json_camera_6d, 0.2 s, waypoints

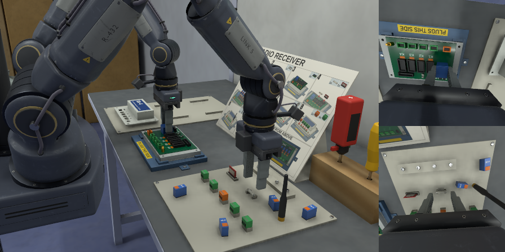R 145 115 785, 0 93 37, 37 34 -86, 44. L -68 1 1072, 0 93 37, -37 -34 86, 27. Base. Camera 443, 0 -93 -37
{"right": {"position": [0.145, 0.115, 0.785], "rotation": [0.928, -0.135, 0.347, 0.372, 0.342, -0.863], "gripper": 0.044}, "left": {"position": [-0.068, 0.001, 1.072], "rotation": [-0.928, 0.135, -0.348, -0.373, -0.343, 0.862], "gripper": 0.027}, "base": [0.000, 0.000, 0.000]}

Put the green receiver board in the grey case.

{"right": {"position": [0.145, 0.115, 0.785], "rotation": [0.928, -0.135, 0.346, 0.372, 0.343, -0.863], "gripper": 0.044}, "left": {"position": [-0.068, 0.007, 1.074], "rotation": [-0.928, 0.135, -0.348, -0.373, -0.343, 0.862], "gripper": 0.038}, "base": [0.001, 0.000, 0.000]}
